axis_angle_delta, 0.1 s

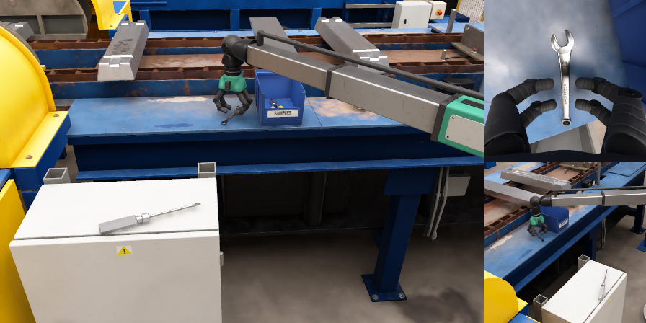R 717 -847 962, 0 1 -100, -89 46 0, 28, tips 18 -22 131, 18 22 130, -18 22 130, -18 -22 130. Camera 802 620 1644, -7 -85 -52, -100 8 0

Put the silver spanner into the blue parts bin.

position: 0.0 -0.1 -0.6; gripper: 2.8; thumb: 0.0 0.0 0.0; index: 0.0 0.0 0.0; middle: 0.0 0.0 0.0; ring: 0.0 0.0 0.0
